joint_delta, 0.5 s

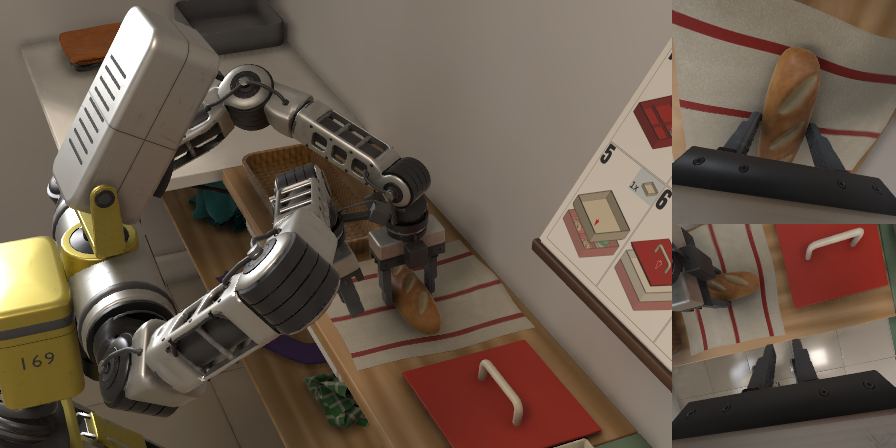R joints 150 35 -120 125 -65 69 -103, 362 -115 141, 34 0 -94, 1 -100 0, 24. L joints 114 6 -119 73 -63 72 -33, 516 17 26, 9 0 -100, 100 0 9, 64. Torso joints 231. Base. Camera -79 -1199 1045, 30 78 -55, 94 -35 1

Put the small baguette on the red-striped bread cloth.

L500501500501500500500513 B500500500
